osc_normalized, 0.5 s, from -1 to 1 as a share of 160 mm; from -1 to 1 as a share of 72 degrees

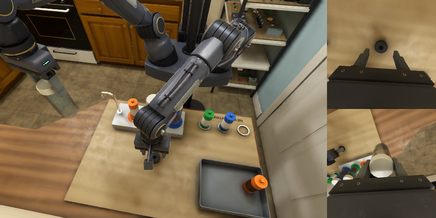R 557 -371 317, 0 0 -100, -22 -98 0, 56. L 599 -81 68, 0 0 -100, 2 -100 0, 64. Base. Camera 814 -12 660, -58 -9 -81, -17 98 1

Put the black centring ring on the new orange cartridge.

[0.000, 0.000, 0.000, 0.000, 0.000, 0.000, 0.16, -0.004, 0.001, -0.241, 0.000, 0.000, 0.000, -0.17, 0.000, 0.000, 0.000]
